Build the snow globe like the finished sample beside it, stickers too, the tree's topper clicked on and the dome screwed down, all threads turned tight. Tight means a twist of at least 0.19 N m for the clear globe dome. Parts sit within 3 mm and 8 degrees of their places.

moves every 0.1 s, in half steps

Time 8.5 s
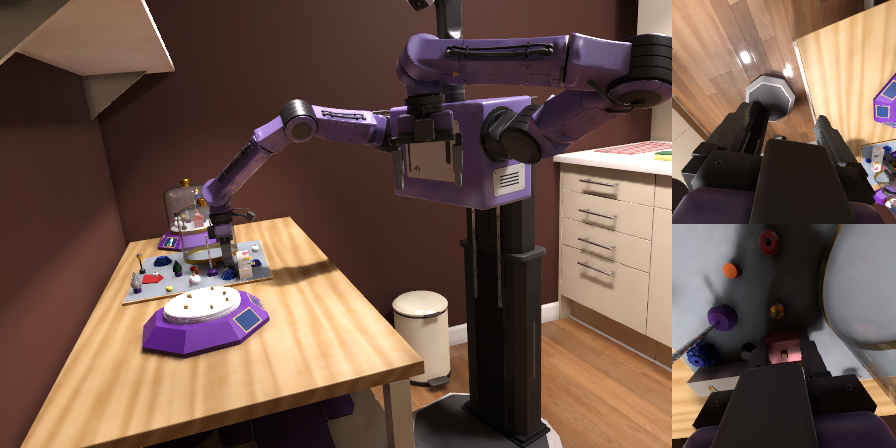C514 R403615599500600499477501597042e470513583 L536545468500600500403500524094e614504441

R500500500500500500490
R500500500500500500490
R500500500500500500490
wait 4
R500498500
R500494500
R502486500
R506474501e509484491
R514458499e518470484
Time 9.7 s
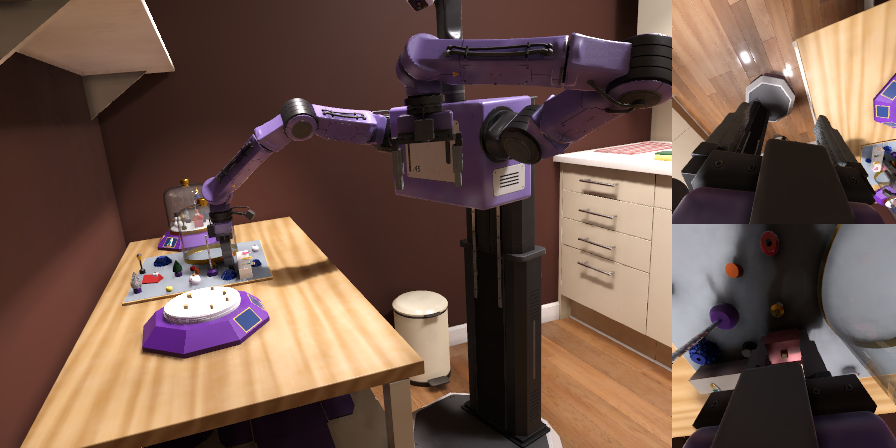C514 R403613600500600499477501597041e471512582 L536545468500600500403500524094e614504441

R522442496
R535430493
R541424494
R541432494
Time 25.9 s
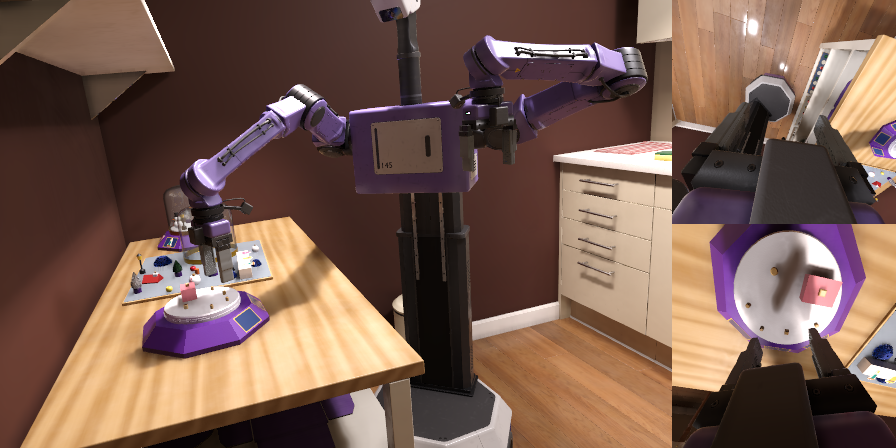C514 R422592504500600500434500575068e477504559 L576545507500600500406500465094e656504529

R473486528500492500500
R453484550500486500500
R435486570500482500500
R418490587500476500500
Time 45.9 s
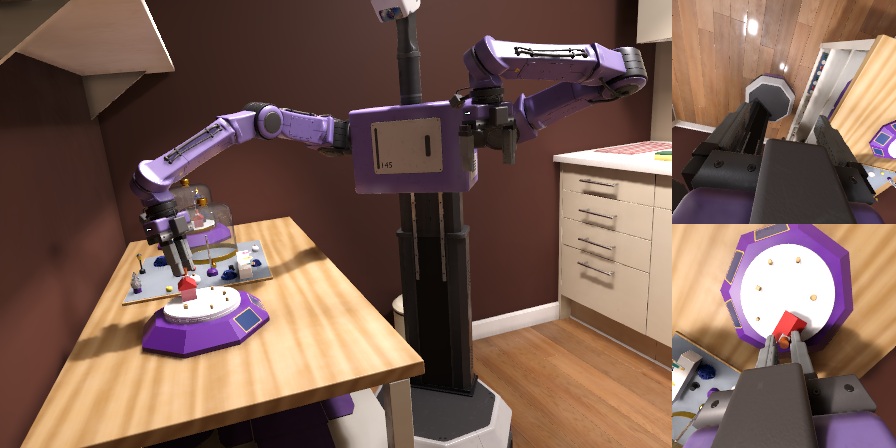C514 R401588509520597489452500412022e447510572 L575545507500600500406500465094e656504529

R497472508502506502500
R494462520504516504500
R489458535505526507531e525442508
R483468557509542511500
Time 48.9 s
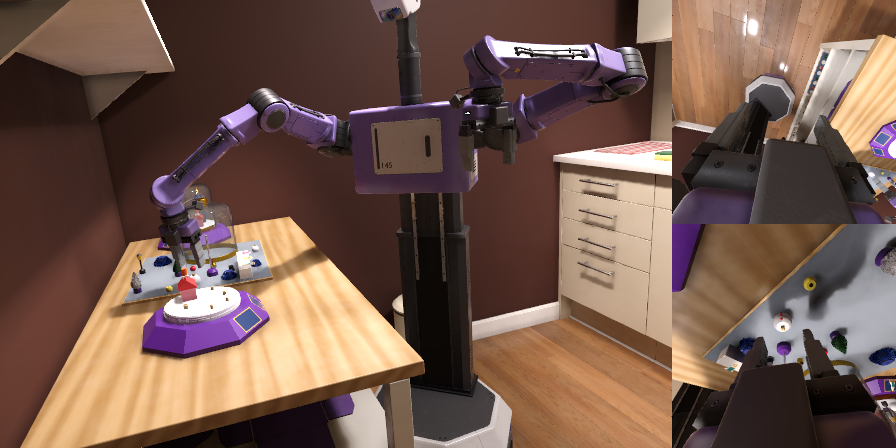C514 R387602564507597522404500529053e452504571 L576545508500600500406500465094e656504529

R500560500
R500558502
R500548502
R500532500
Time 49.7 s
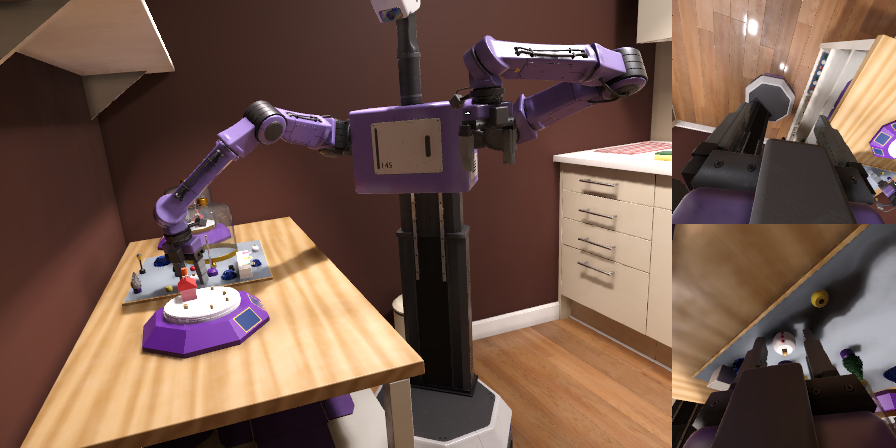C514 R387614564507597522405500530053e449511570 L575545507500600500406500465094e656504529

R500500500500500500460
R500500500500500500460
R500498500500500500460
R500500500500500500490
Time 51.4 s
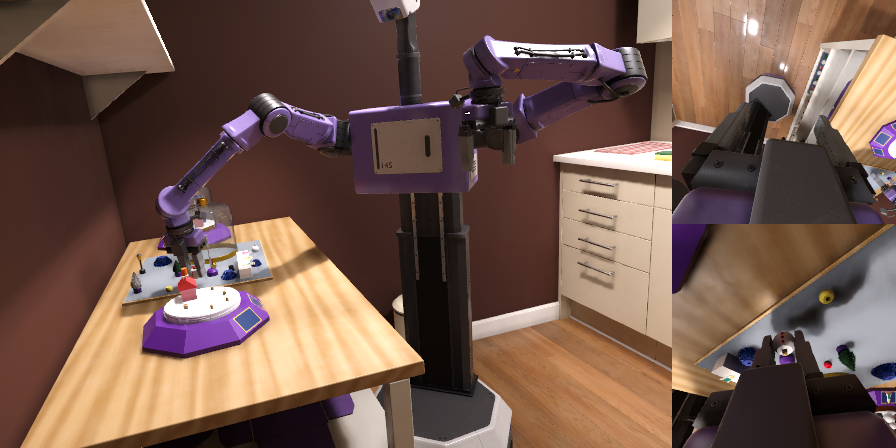C514 R389609562505597522402500521031e453507568 L575545508500600500406500465094e656504529

R551462450500432500500
R555468443500422500500
R556474437502418500500e568464482
R556476433502414500500e566468486
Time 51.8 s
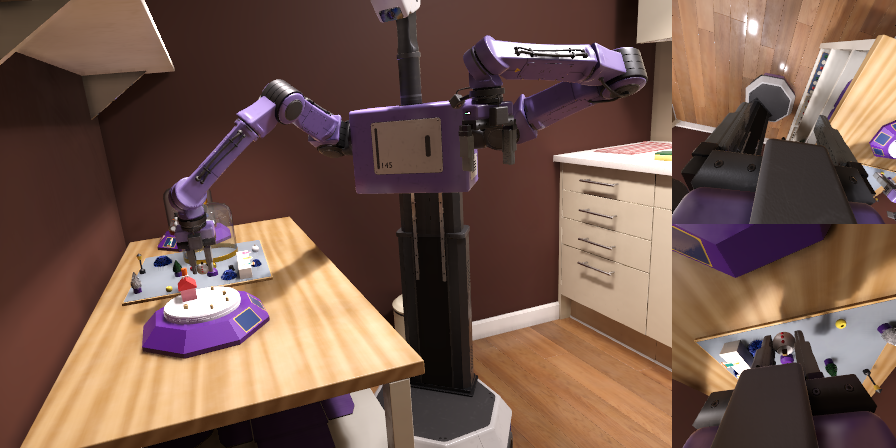C514 R399602552494597522403500475031e463500566 L575545507500600500406500465094e656504529

R554478431500414500500e561470489
R553478428500414500500
R551478426500414500500
R547480424500414500500
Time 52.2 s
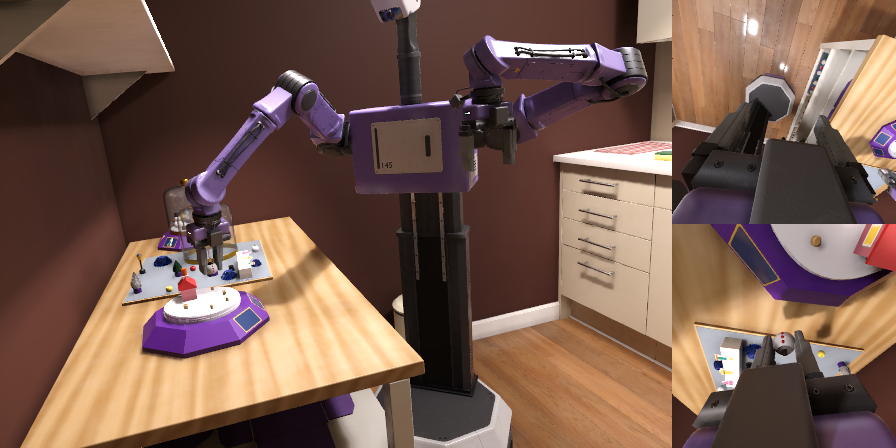C514 R407599540484597517426500432031e473495564 L576545507500600500406500465094e656504529

R545478422500414500500
R543478420500414498500
R542478417500414500500e520482506
R540480415498414500500e512486505
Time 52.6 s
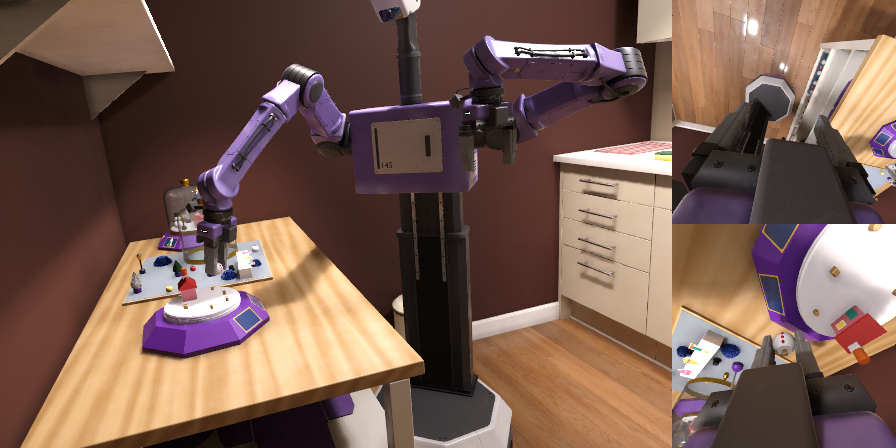C514 R413596529479597509461500408031e477491566 L575545507500600500406500465094e656504529

R538482415500414500500e506490505
R534486413500416500500e493496505
R532492415500418500500e486502503
R525502426498430500500e482510498
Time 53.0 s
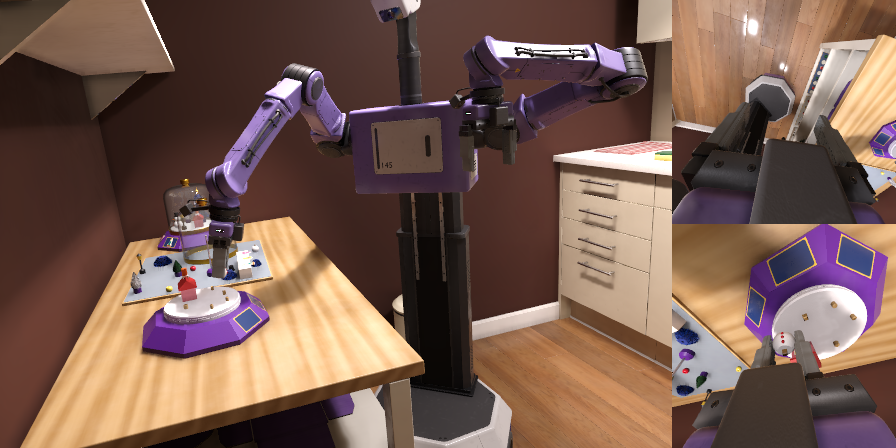C514 R419594515477597499508501400031e477490566 L576545507500600500406500465094e656504529

R520512440498442500500
R514520459498460500500
R508522475498476500500
R505518488500488500500
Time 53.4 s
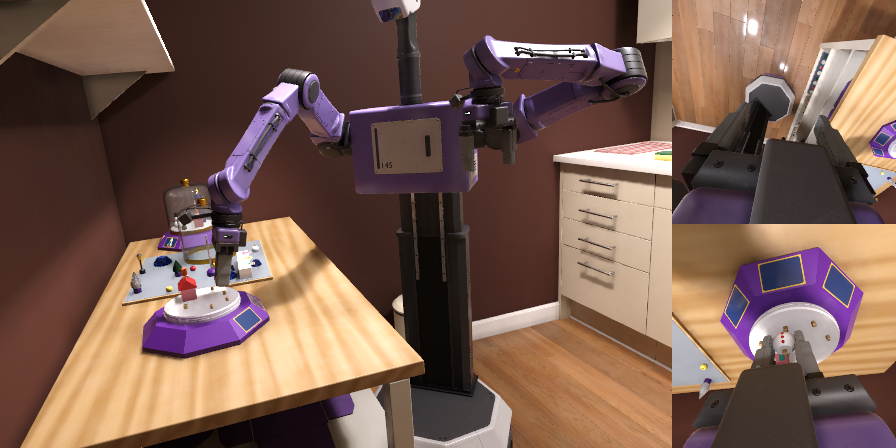C514 R422596507479597492535500406031e474493565 L575545507500600500406500465094e656504529

R503510494
hold
R500502500
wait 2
R500502500
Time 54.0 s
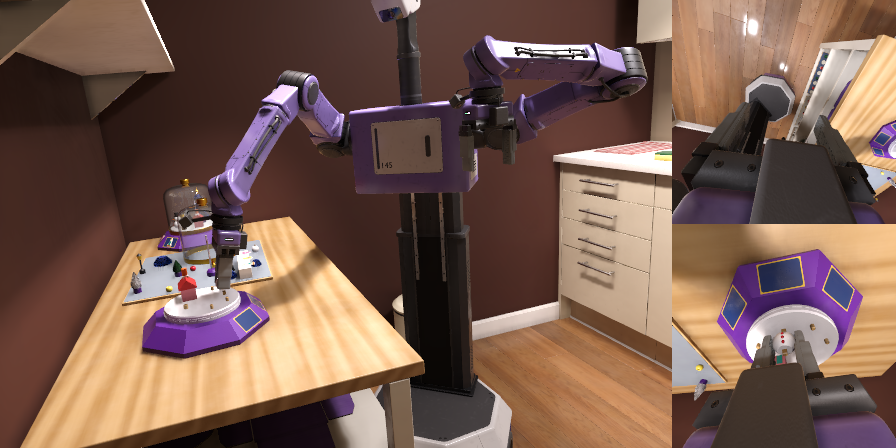C514 R422597506479597492536500407031e474494565 L576545507500600500406500465094e656504529

R500504500500498500500
R500508500500496500500
R500510500
R500512500
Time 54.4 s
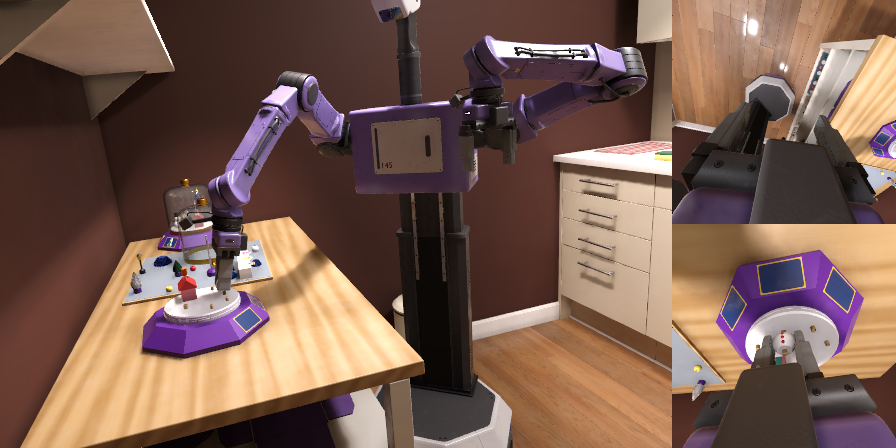C514 R422599506479597492537500407031e473494565 L576545507500600500406500465094e656504529

R500512500
R500512500
R500512500
R500510500
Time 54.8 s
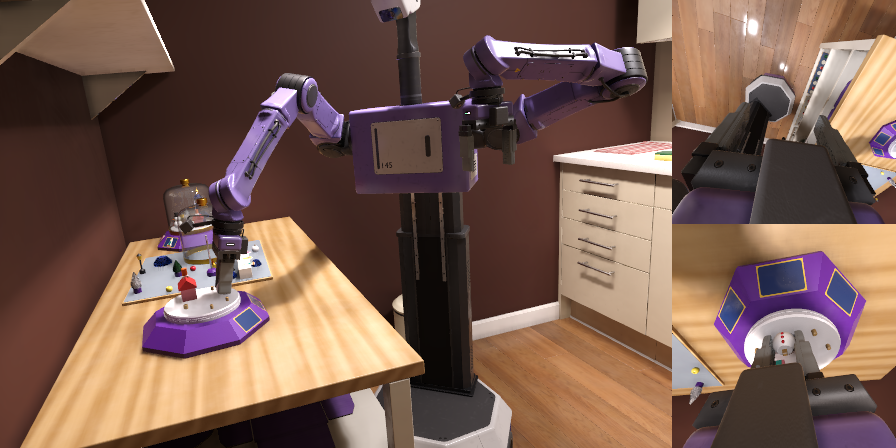C514 R422600506479597492538500407031e473495564 L575545507500600500406500465094e656504529

hold
hold
R500502502500500500510
hold
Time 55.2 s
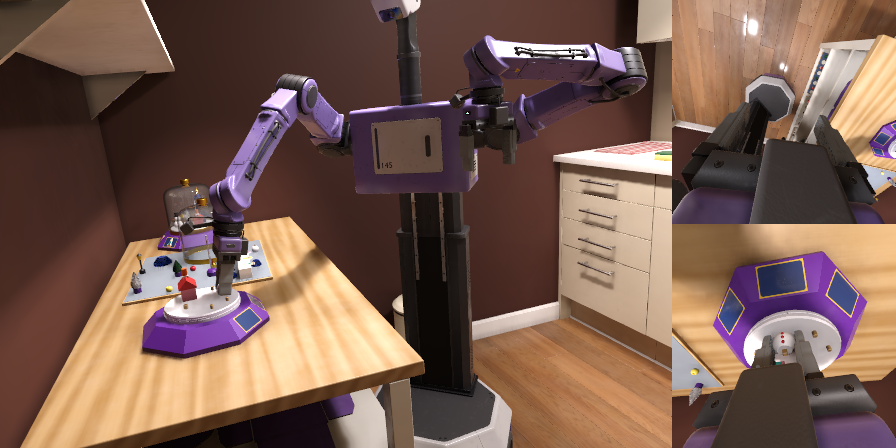C514 R422601506479597492538500407031e473496564 L576545508500600500406500465094e656504529

hold
R500500500
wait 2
R500498500
R500494500
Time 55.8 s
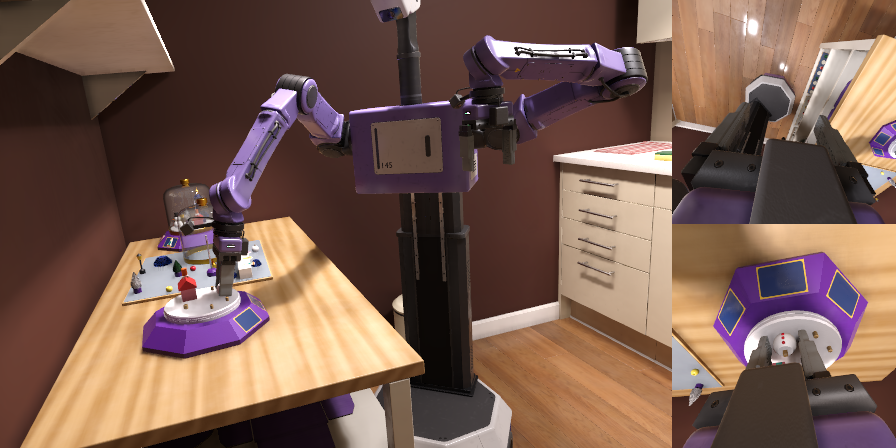C514 R422601506479597492538500407041e473496564 L576545507500600500406500465094e656504529

R500486500
R502478500
R506470505
R511464509
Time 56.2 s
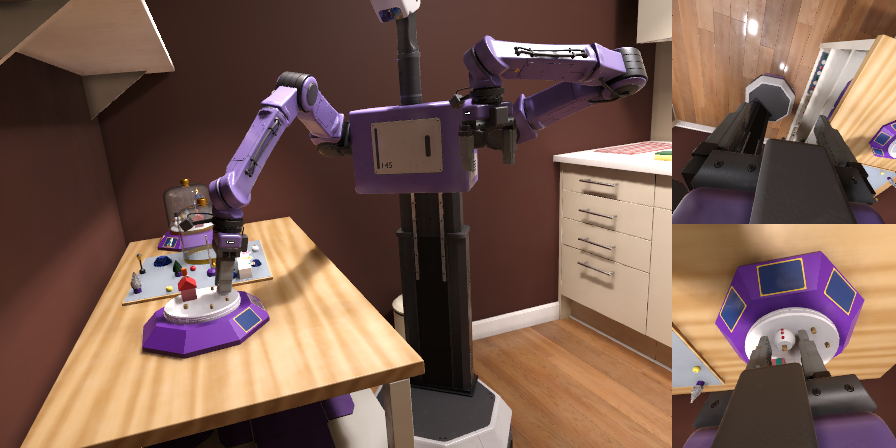C514 R423599506479597492538500407041e473494565 L575545507500600500406500465094e656504529

R522466520
R537476531
R552488545
R564498552
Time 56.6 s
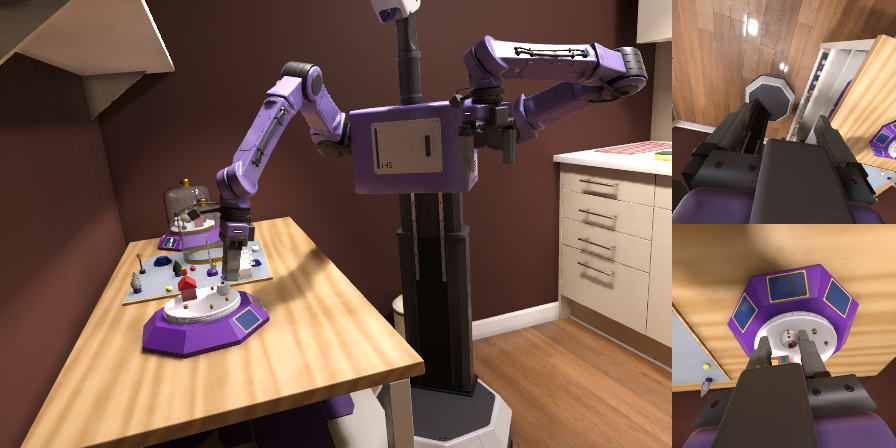C514 R426594509479597491538500407041e477487568 L575545507500600500406500465094e656504529

R562504550
R552506543
R535506531e527484509
R520504520
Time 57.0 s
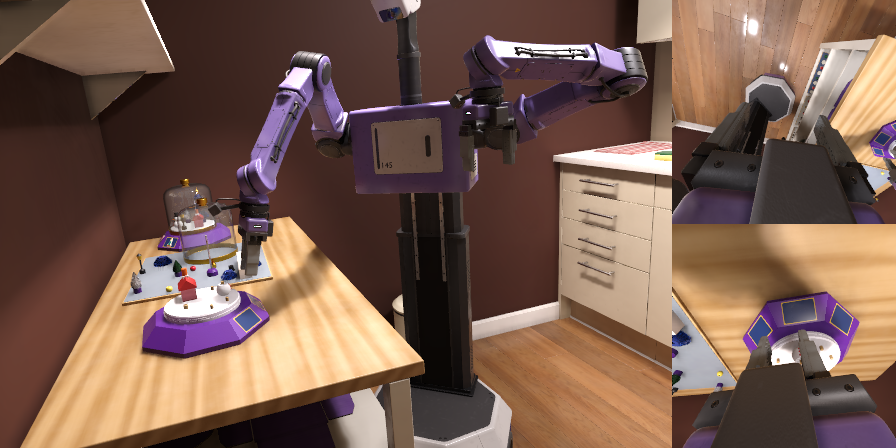C514 R437595518479597491538500407041e483482571 L576545508500600500406500465094e656504529

hold
hold
hold
hold
B500500496
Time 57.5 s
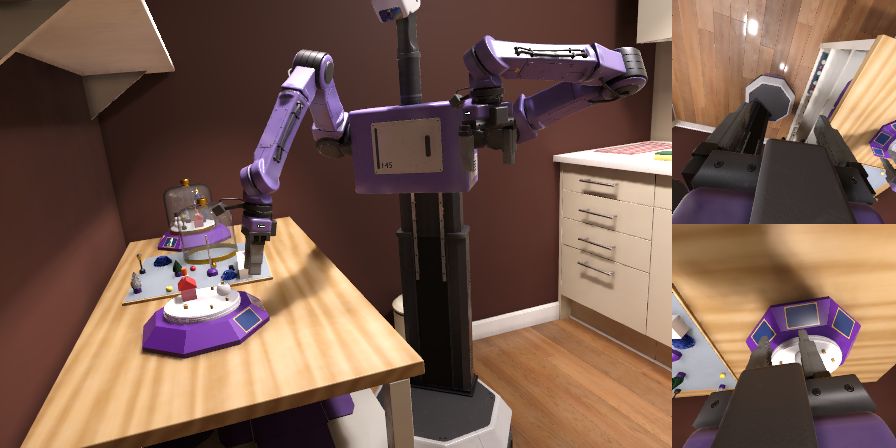C514 R438595519479597492538500407041e484482571 L575545507500600500406500465094e656504529

B500500486
R500500500 B500500470
R498500502 B500500455
R496502504 L494500501 B500500443
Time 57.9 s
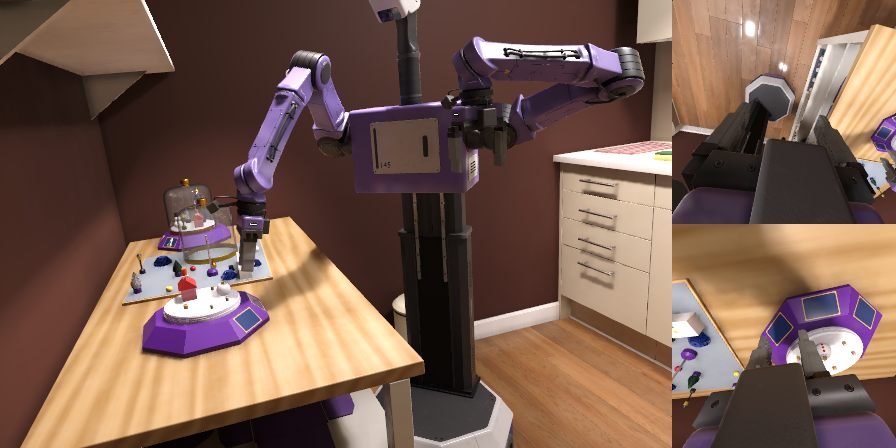C514 R431595528478597494530500405041e481482577 L567545506500600500404500472094e648504521

B500500434
B500500429
B500500428
L500498500 B500500431
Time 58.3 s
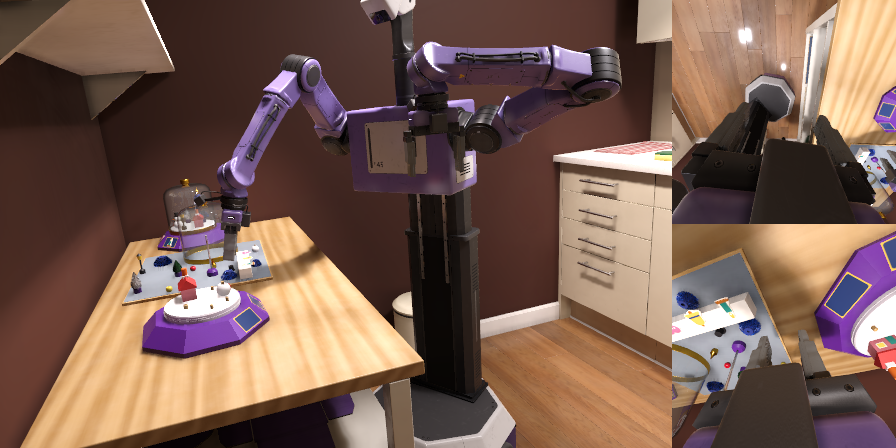C514 R415595557477597498510500400041e475482593 L544545506500600500400500493094e627504504

B500500437
B500500447
L502500500 B500500460
B500500474
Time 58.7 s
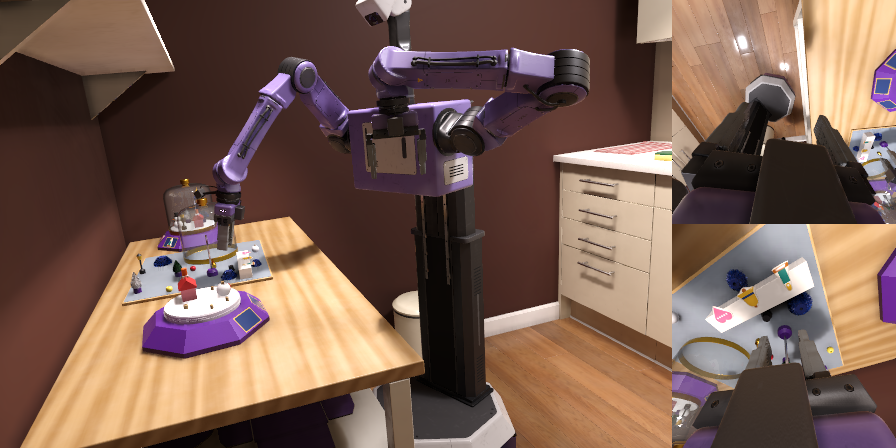C514 R408595579478597501495500400041e472482607 L527545510500600500400500508094e607504494

R502498496
L504500498
hold
hold
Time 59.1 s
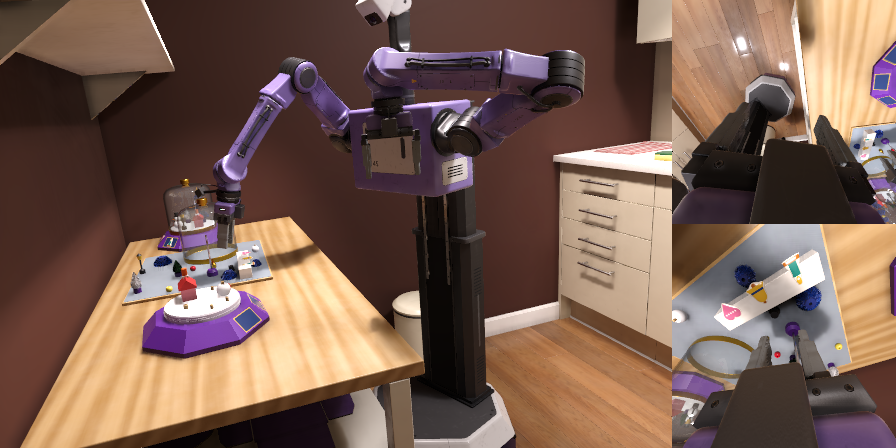C514 R407595583477597502492500400041e472482608 L524545510500600500401500511094e605504493

hold
hold
R500498502500502500504
R502496502500504500500
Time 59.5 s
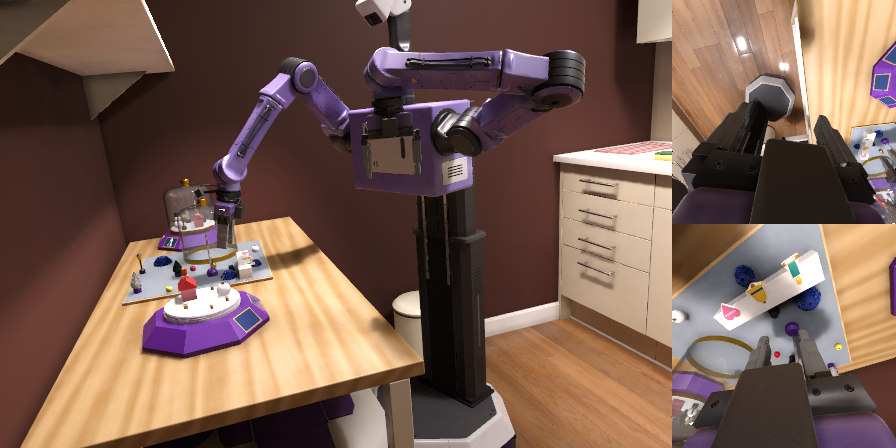C514 R407595583478597502492500400045e472482608 L524545510500600500401500511094e606504493

R506494505500514500500
R507492509500524502500e514496495
R512490517500542502500e516494495
R518490524502558502500e514492499
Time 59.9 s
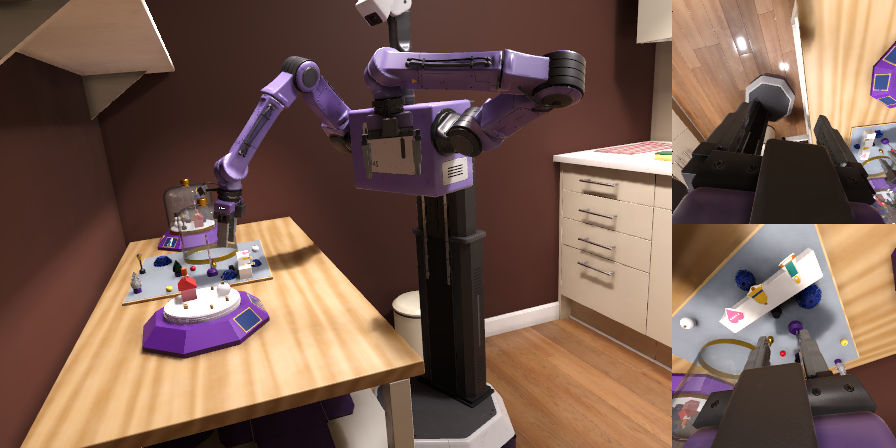C514 R408594584477597505480500402045e474481607 L524545510500600500401500511094e606504493

R521490530502572502500e514492499
R523490532502580504500e510492501
R525492536502586504500e506494505
R525492536504588502500e497494510
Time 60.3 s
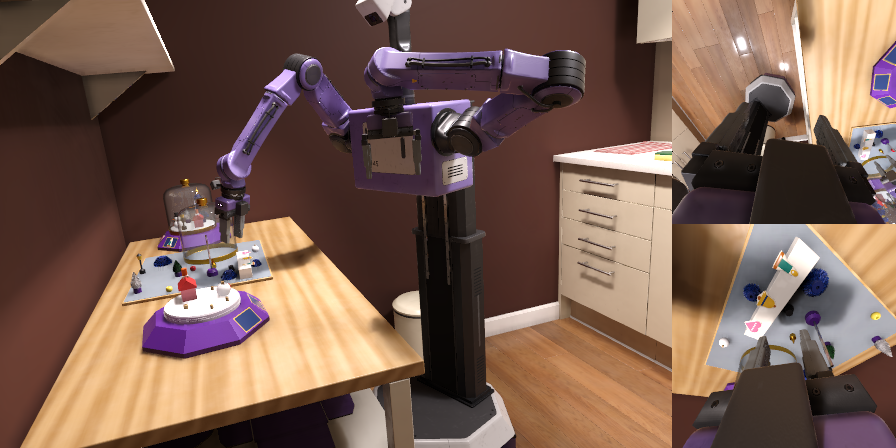C514 R411592589480597515441500419045e476480608 L524545510500600500401500511094e606504493

R525494536504588502500e489494513
R523492534504588502500e482494518
R523492536504588502500e482496516
R523492536504588502500e489500509
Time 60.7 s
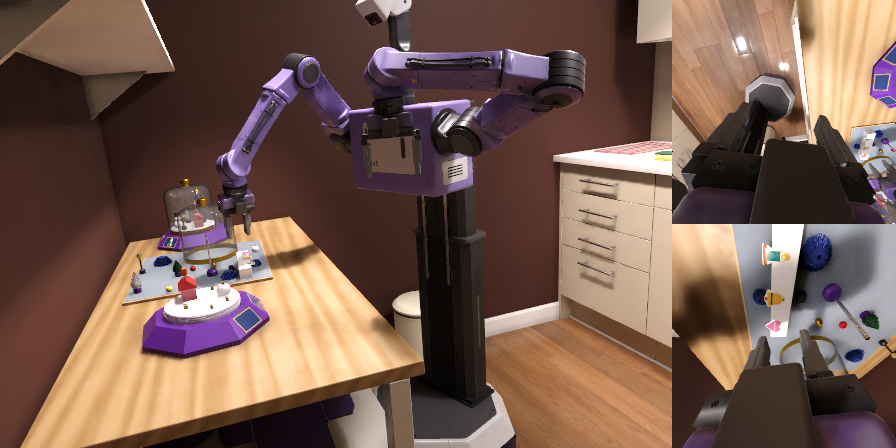C514 R415591595488596524410500457045e474479610 L524545510500600500401500511094e606504493

R523492534504588500500e494502501
R521492534504588500500e485502509
R519492534504588498500e483502511
R519492534504588498500e483502511
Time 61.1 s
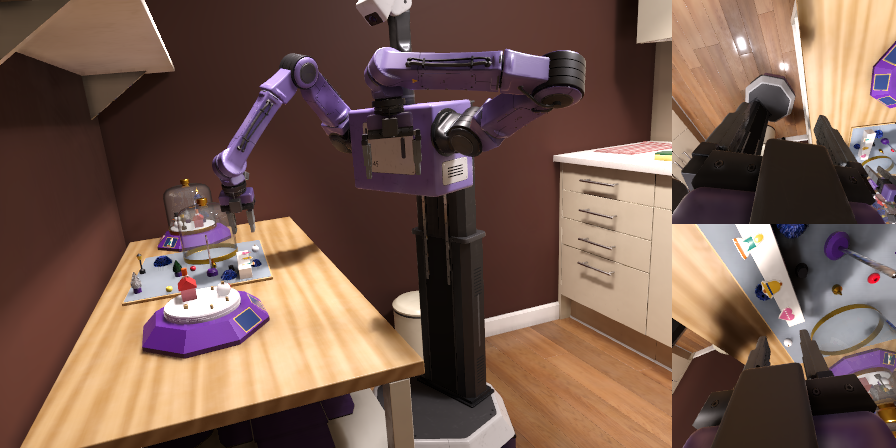C514 R419590600501596529400500505045e472479611 L525545510500600500401500511094e606504493

R517492534506588499500
R517492532504588498500
R515492530504588498500
R515492530504588496500
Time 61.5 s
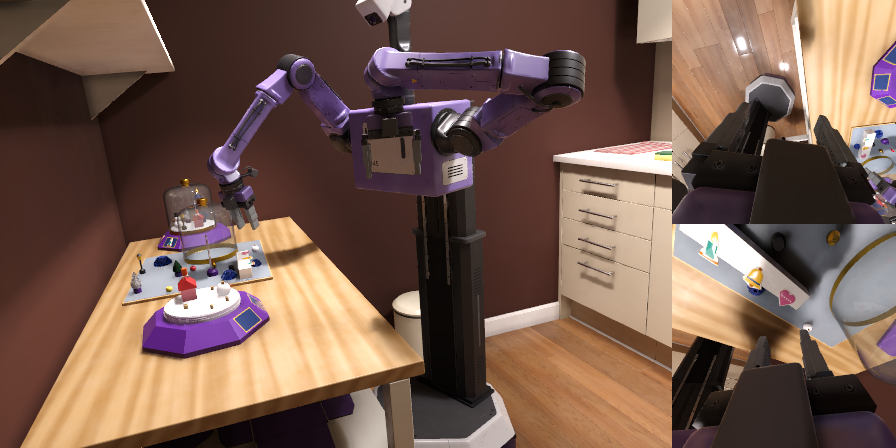C514 R421589605514595528411500546045e470479613 L524545510500600500401500511094e606504493

R513492529504588496500
R511492529502588496500
R509492529502588496500
R507492529502586496500
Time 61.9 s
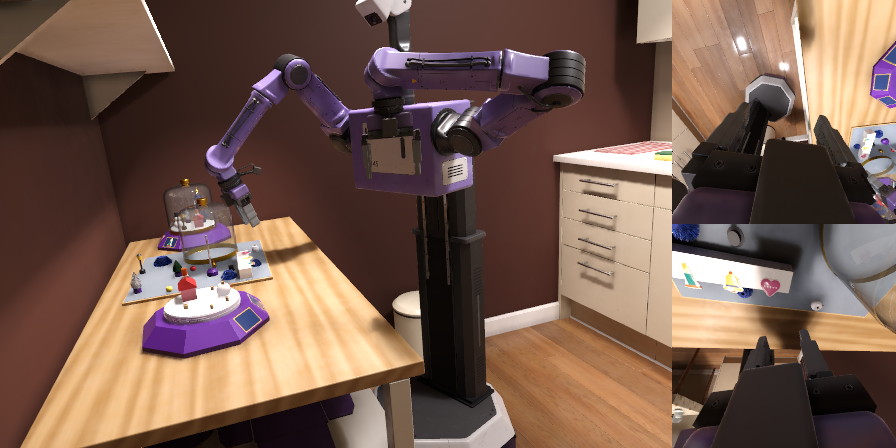C514 R424587610529594517449500586045e467478616 L524545510500600500401500511094e606504493

R505492529502588496500
R503492528500588496500e488492527
R500492526500588496500
R498492526498586496500
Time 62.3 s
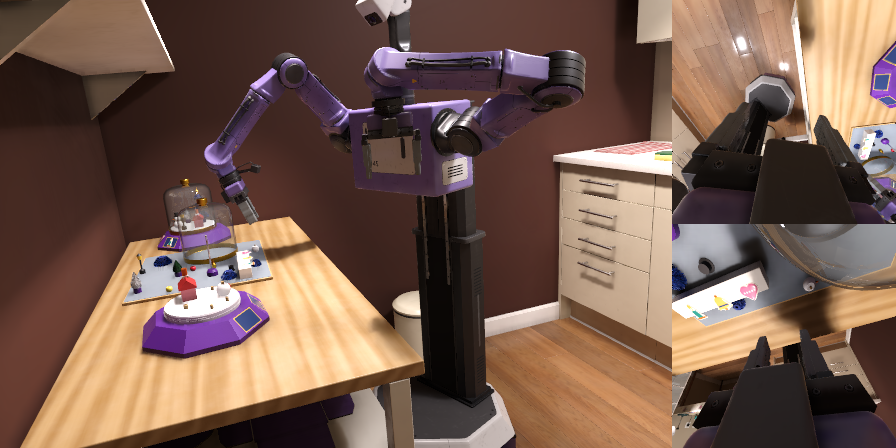C514 R424586615536593501497500600045e465477621 L524545510500600500401500511094e606504493

R496494526498586496500
R493494528498586496500
R491496529498588496500
R489498529498588496500e497488532
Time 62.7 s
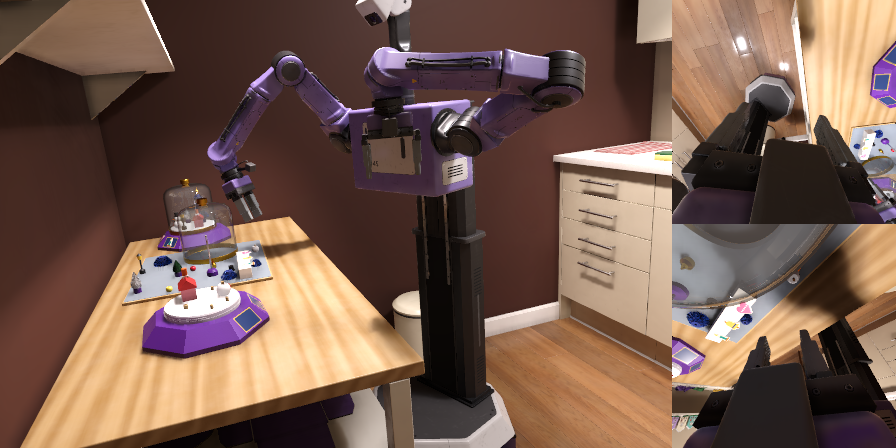C514 R423585619534592483544500590045e464475627 L524545510500600500401500511094e606504493

R487504529498588496500e495490530
R485510529496586496500e495492530
R485522529496582498500e487498531
R483538529496576498500e479506528
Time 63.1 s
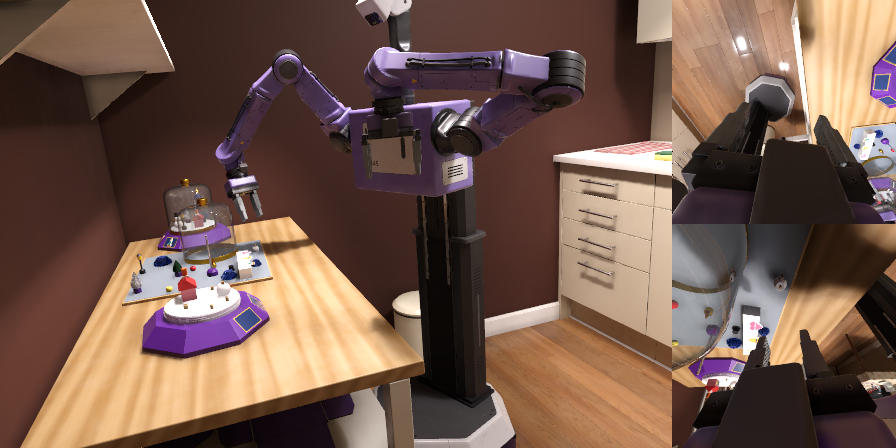C514 R422586623525591468578500563045e463473632 L524545510500600500401500511094e606504493

R486556527498564498500
R488568521498550500500
R493566513500534500500
R495556508500520500500
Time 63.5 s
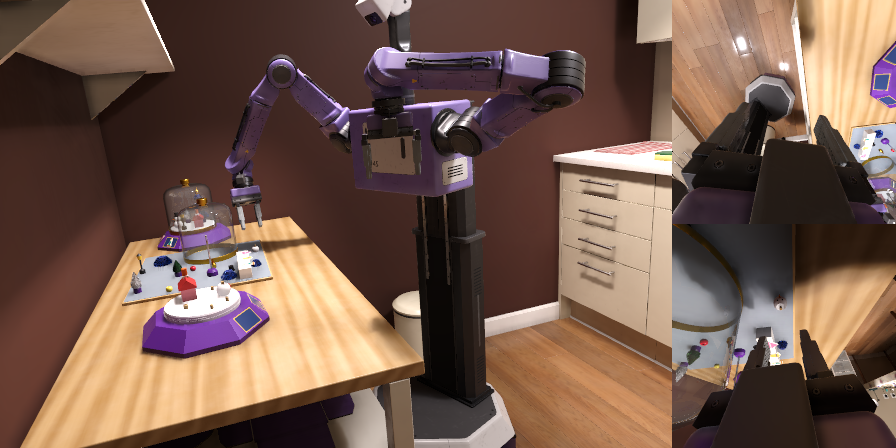C514 R419596627513591460595500530045e457477636 L524545510500600500401500511094e606504493

R498538504
R500522502
hold
hold
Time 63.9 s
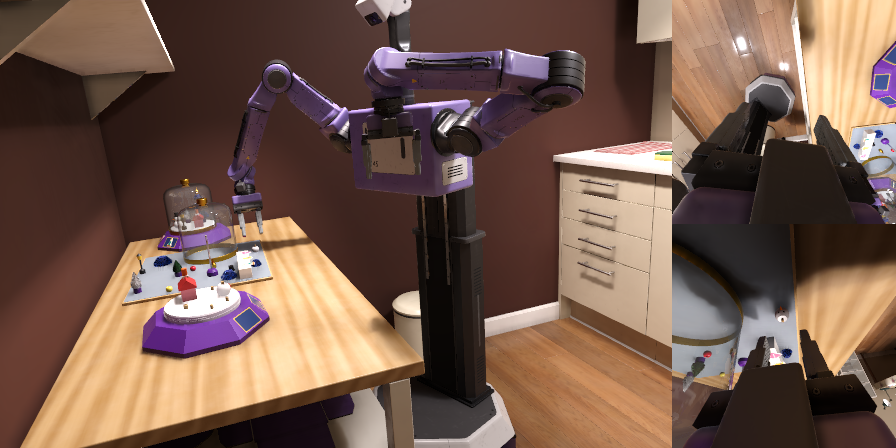C514 R419601628511591459597500526045e454479637 L524545510500600500401500511094e606504493

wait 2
R500502500
R500506498500502500500
R500518498
R502530496500504500500
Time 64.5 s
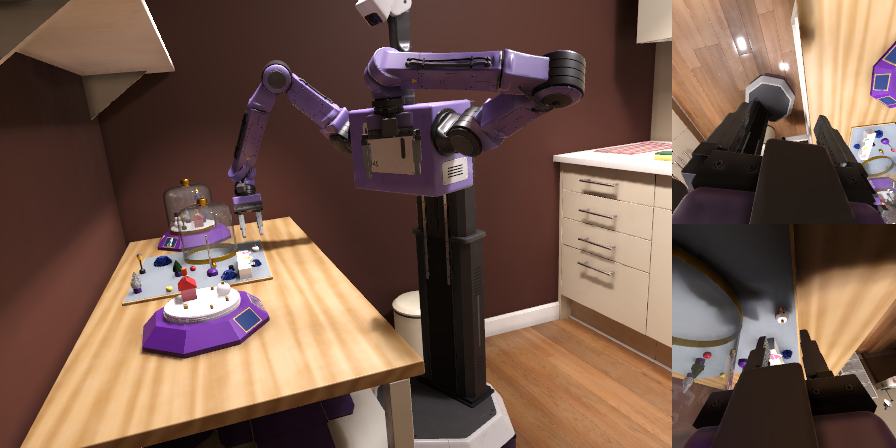C514 R419602628511591459597500526045e453480638 L524545510500600500401500511094e606504493

R502544496500506502500
R502552496e472532503
R500550498500504500500
R500542498500502500500
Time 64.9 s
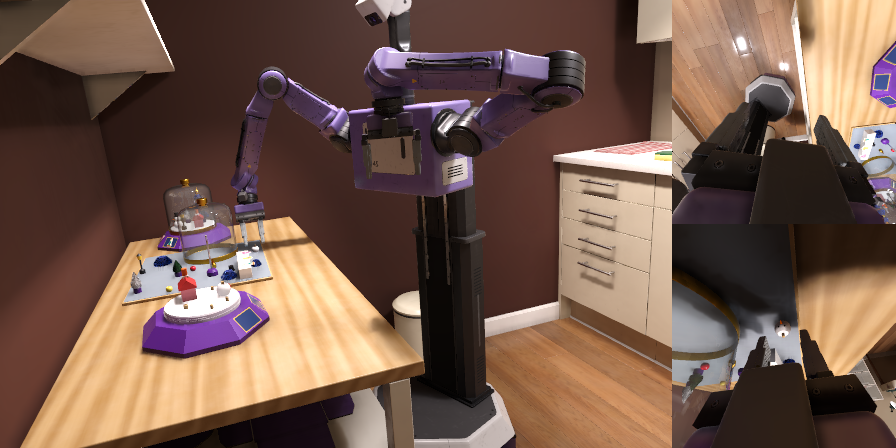C514 R419610627510591459597500523045e449484638 L524545510500600500401500511094e606504493

R500528500
R500516500
hold
hold
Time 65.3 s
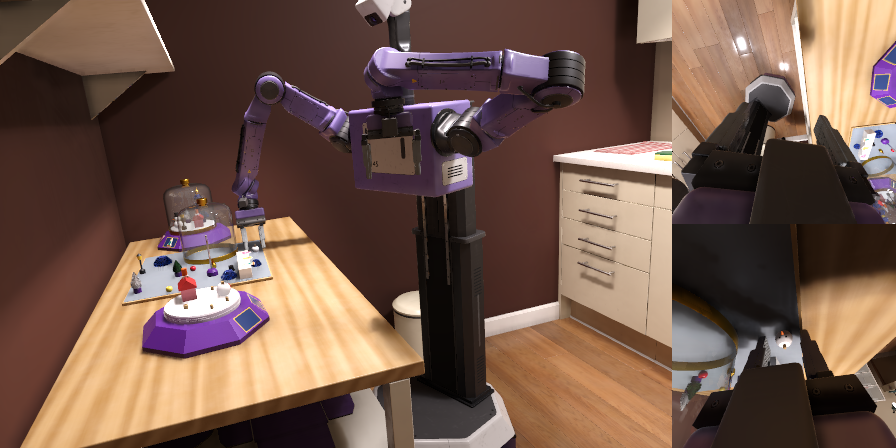C514 R419613627510591459597500523045e447487639 L524545510500600500401500511094e606504493

hold
R500500500500500500460
R500500500500500500460
R500500500500500500473
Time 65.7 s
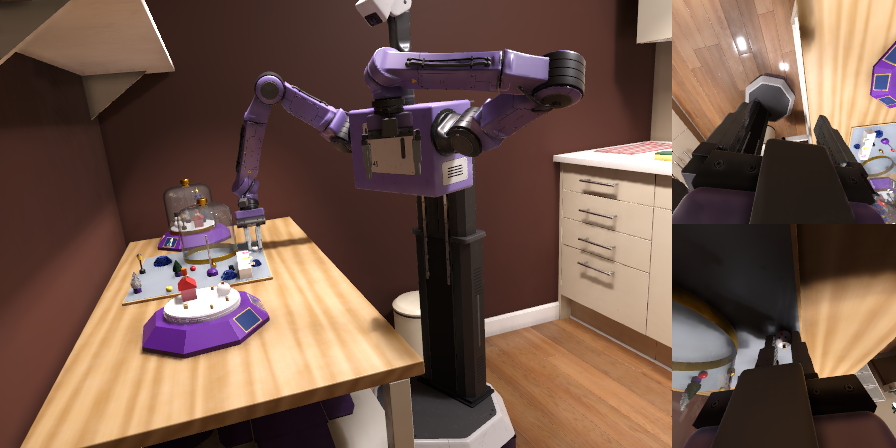C514 R419614627509591459597500523023e447487639 L524545510500600500401500511094e606504493

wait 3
R500498500
R500492500
R502478500
R502460500
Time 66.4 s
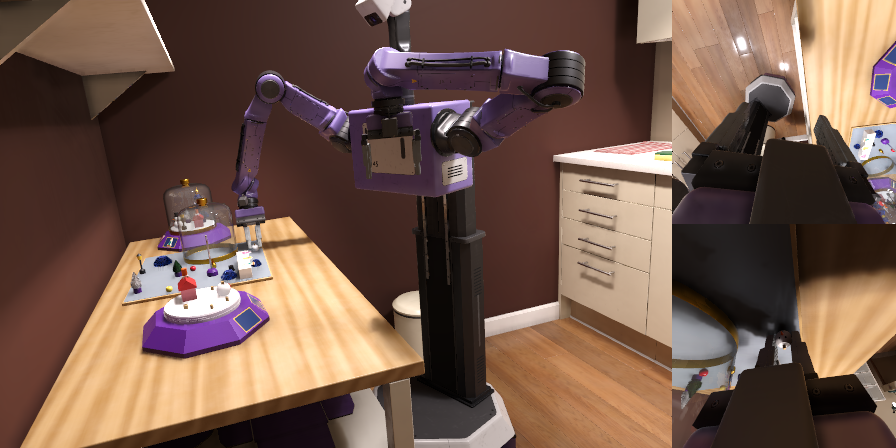C514 R419612627509591459597500523023e447486639 L524545510500600500401500511094e605504493

R502430498500496500500
R503406494500492500500e560442481
R510392483500480500500e571438472
R515392471500466500500e571446468
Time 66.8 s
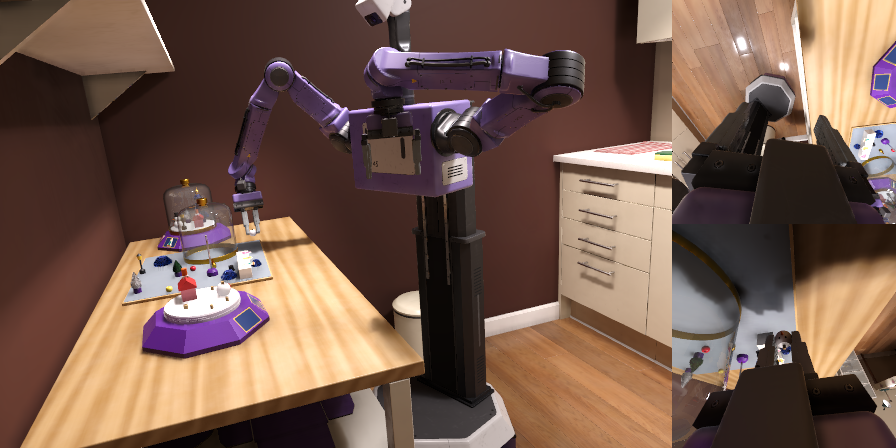C514 R420597625511591459596501529023e456478636 L524545510500600500401500511094e605504493

R522412456500448498500
R527438442500432498500
R530464432500418498500
R531482426500410500500
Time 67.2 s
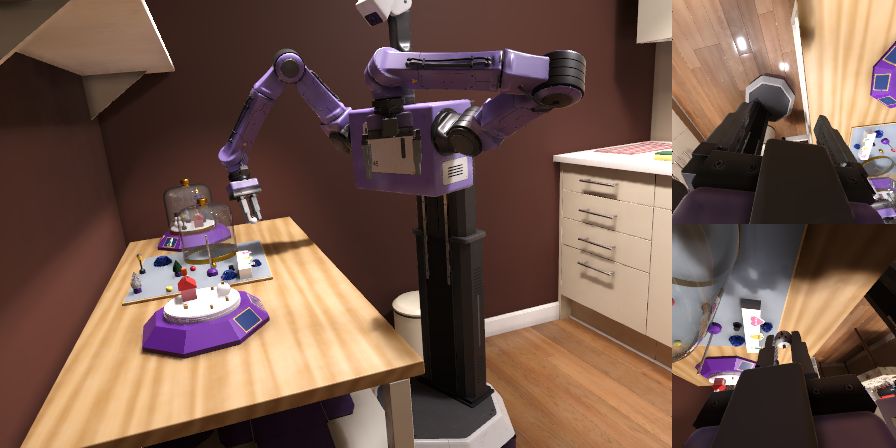C514 R424587616526591467578500562023e464473631 L525545510500600500401500511094e606504493

R531492426500406500500e508518451
R529496424500404500500e507522446
R527496424500404498500e507526444
R523498424500406498500e507526446
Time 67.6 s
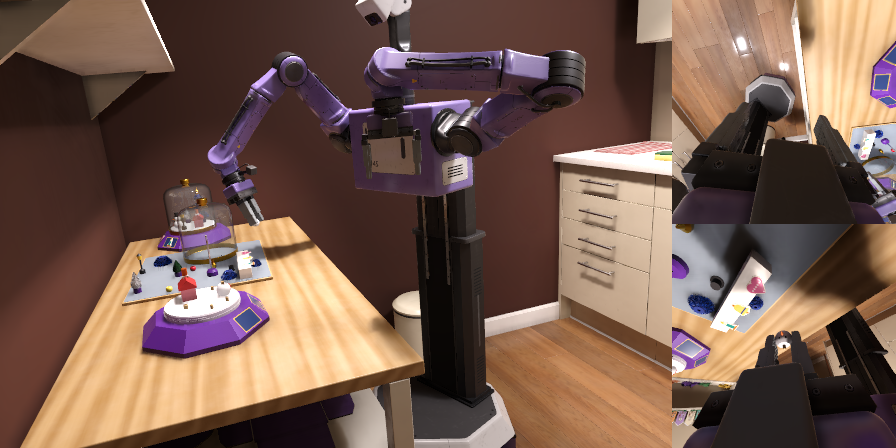C514 R428586605538591483541500591023e465476623 L524545510500600500401500511094e606504493

R521498426500406500500e509528447
R519498427498406500500e511528447
R515498427498406500500
R513498427500406500500
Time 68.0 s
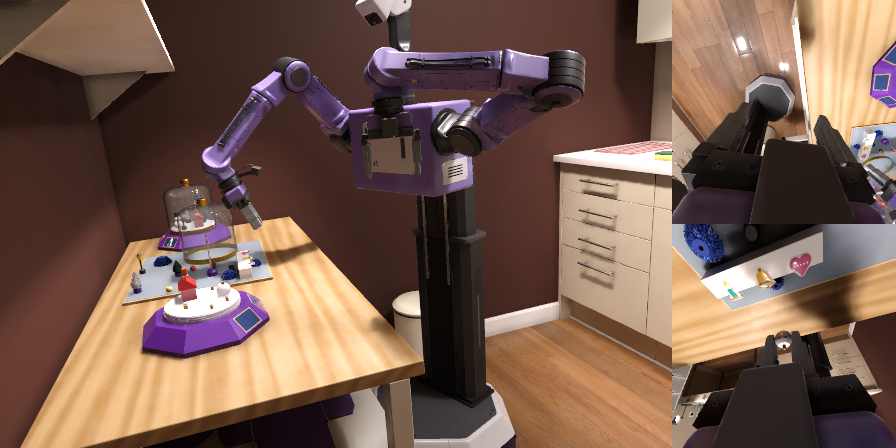C514 R431586593542591504489500599023e467480614 L524545510500600500401500511094e606504493

R511500425500406500500e508532457
R507498424500406500500e503532464
R505498424500406500500e495532471
R501498424500406500500e494532473
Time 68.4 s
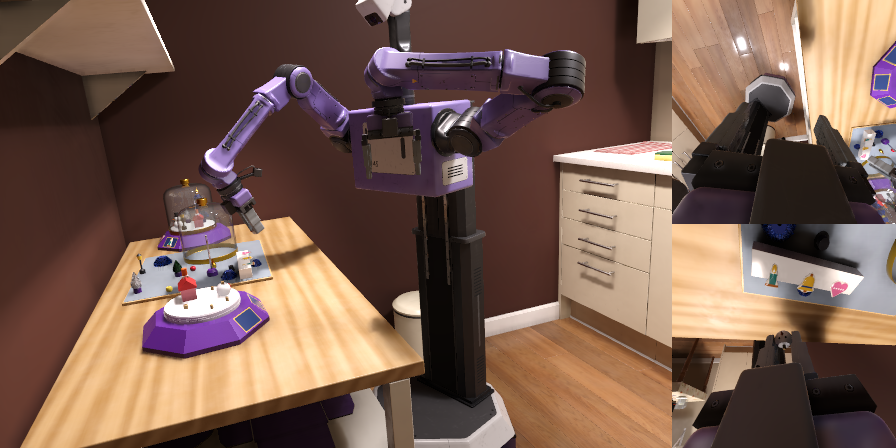C514 R433586580532590528435500576023e468486607 L524545510500600500401500511094e606504493

R497498421500404500500e492534475
R495498421498404500500e494536473
R493498419498406500500e494536475
R491498419498406500500e496536476
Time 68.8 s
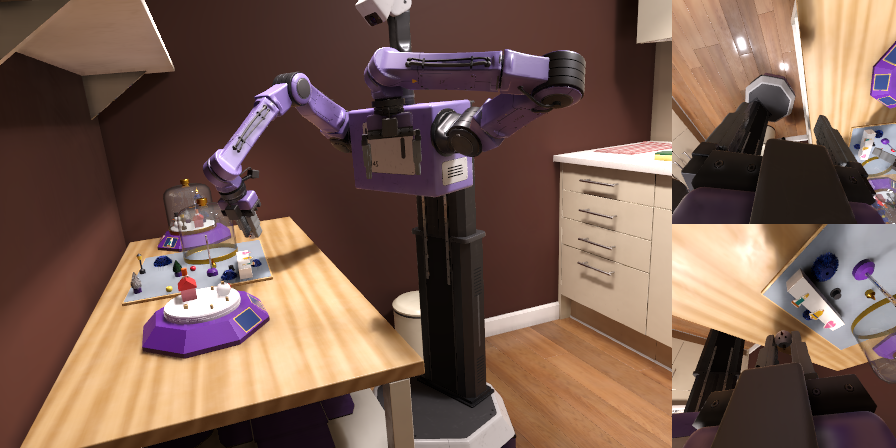C514 R432585567514591540405501531023e467491603 L524545510500600500401500511094e606504493

R489498417500406502500e494538477
R488498415500406502500e496538478
R486498414500406502500e502536476
R486498412498406500500e500536478
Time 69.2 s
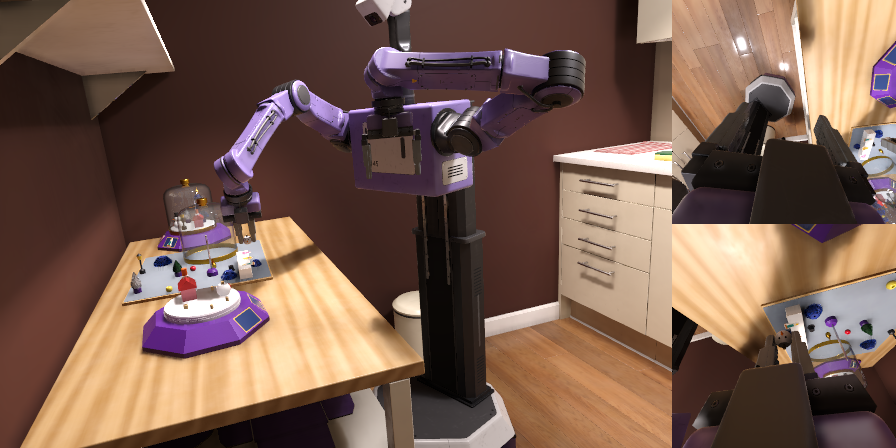C514 R430585555494590542401500485023e466498599 L524545510500600500401500511094e606504493

R486498412498404500500e500532482
R484498410498404500500e502532482
R482498408500404502500e506530482
R480500406500404502500
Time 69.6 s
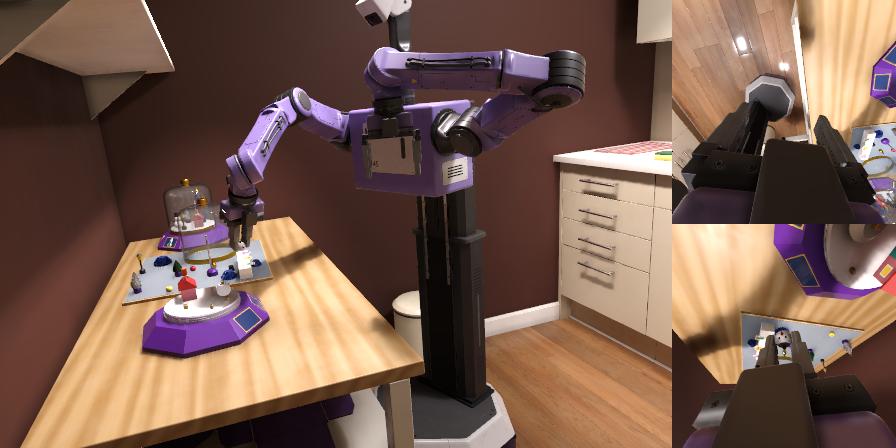C514 R427585540474591533423501437023e466504596 L524545510500600500401500511094e606504493

R480498406498404502500
R480498406498404500500
R480498406498404500500
R480500406498404502500
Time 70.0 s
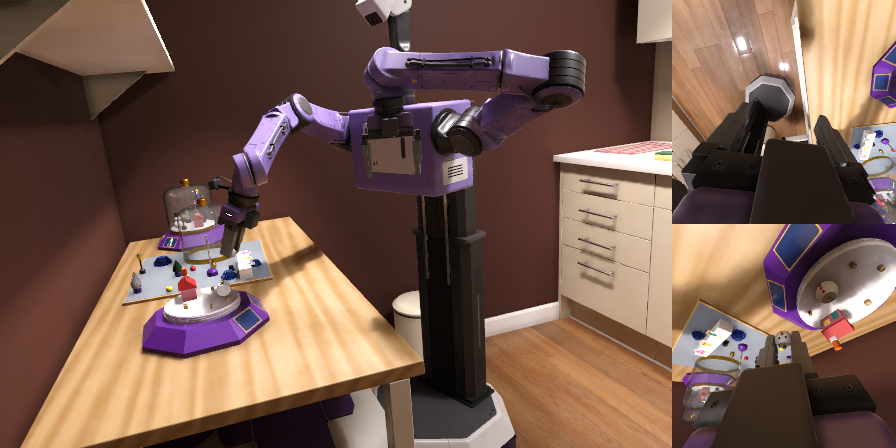C514 R424584523460591512472501404023e467508594 L524545510500600500401500511094e606504493

R482504406498408502500
R482508412498412502500
R485518424498426500500
R487526441498440500500
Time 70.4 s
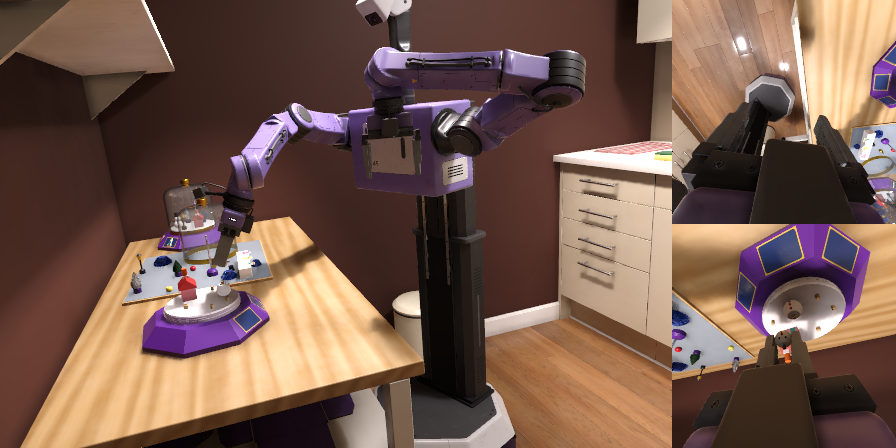C514 R421586510459591493519500402023e466515592 L525545510500600500401500511094e606504493

R491532461498460500500
R494530477500476502500
R497524490500488500500
R499514494
